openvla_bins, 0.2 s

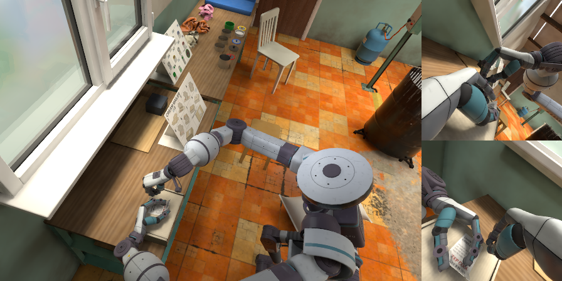R -271 248 1295, -13 62 77, -99 -9 -10, 0, tips 20 50 153, 30 64 154, 6 63 154. L -220 317 1280, 82 -23 53, 49 76 -42, 25, tips 21 -35 153, 30 -81 155, 6 -80 155. Base. Camera 1328, 13 -63 -77

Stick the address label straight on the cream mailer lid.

128 128 128 128 128 128 1 128 128 128 128 128 128 128 128 128 131 130 129 128 128 130 53 129 128 128 128 128 128 128 128 128 128 128 128
